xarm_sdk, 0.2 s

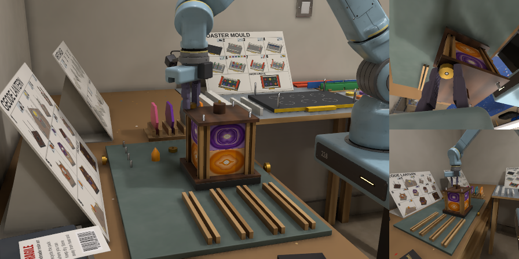R 551 -38 180, 0 0 -100, -81 -58 0, 22. Base. Camera 806 905 406, -25 -92 -29, -97 26 0
arm.set_servo_cartesian([550.8, -38.0, 179.8, -180.0, 0.1, -54.3])
arm.set_gripper_position(265)
base.move(0.0, 0.0, 0.0)

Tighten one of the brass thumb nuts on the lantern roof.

arm.set_servo_cartesian([549.5, -34.5, 179.8, -180.0, 0.1, -72.9])
arm.set_gripper_position(199)
base.move(0.0, 0.1, 0.0)
